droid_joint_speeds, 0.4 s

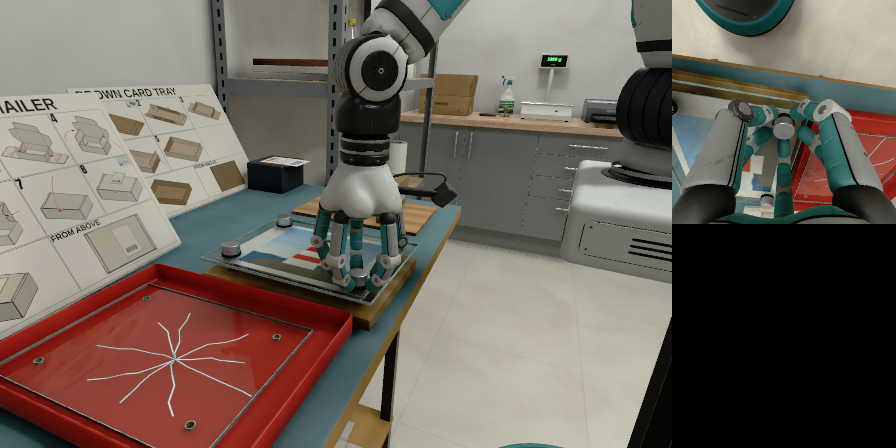R joints -44 21 118 0 41 -6, 390 323 63, 0 0 -100, 64 77 0, 34, tips 0 -25 147, 24 -8 146, 15 20 147, -15 20 147, -24 -8 147. Torso joints 662. Base. Camera 168 779 315, 46 -82 -34, -87 -50 3

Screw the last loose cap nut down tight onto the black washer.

[0.01, 0.00, -0.01, 0.01, 0.00, -1.97, 0.78, 0.000, 0.000, 0.000, 0.000, 0.000, 0.000, 0.000, 0.000, 0.000, 0.000, 0.000, 0.000, 0.000, 0.000, 0.000, 0.000, 0.000, 0.000, 0.000]
